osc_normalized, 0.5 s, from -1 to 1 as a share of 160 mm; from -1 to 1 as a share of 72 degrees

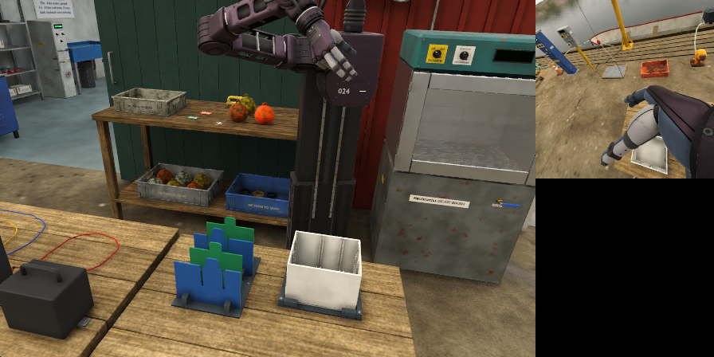R 455 -134 1468, 2 81 -58, 88 -28 -37, 81, tips 13 -11 103, 20 89 104, 5 90 105, -8 33 56, -18 32 50. Base. Camera 1255 -410 1570, -90 11 -43, 11 99 4

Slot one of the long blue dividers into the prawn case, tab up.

[0.097, -0.188, -0.447, -0.100, -0.044, 0.027, -0.09, 0.002, 0.142, 0.008, -0.001, -0.153, 0.007, 0.002, -0.142, 0.000, 0.000, 0.000, 0.000, 0.000, 0.000, 0.000, 0.000, 0.000, 0.000]
